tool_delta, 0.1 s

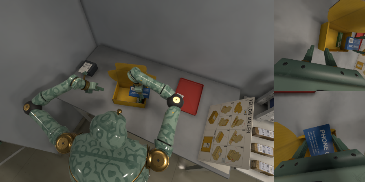R 12 894 521, 25 97 -5, -17 0 -98, 79. L -303 862 532, 47 85 25, 88 -42 -23, 35. Base. Camera 1029, -3 86 51, 100 4 0

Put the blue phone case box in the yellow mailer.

R450492486501500500498 L500500500500500500500 B500500500
